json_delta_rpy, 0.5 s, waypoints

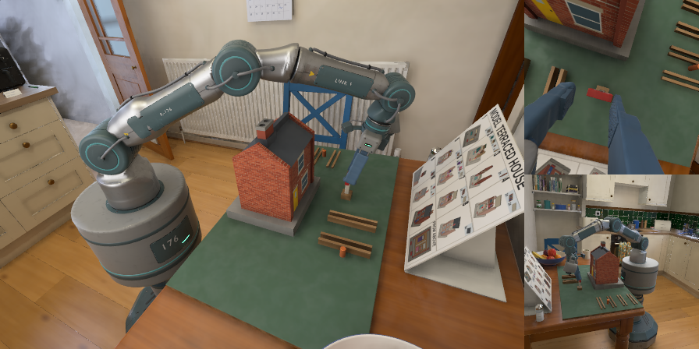R 566 410 856, -28 -6 -96, -17 99 -1, 56. Base. Camera 774 -278 1341, -52 63 -57, 81 58 -9

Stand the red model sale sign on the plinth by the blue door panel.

{"arm": {"position": {"x": 0.3, "y": -1.5, "z": -18.2}, "rotation": {"roll": 0.1, "pitch": -0.1, "yaw": 0.0}}}
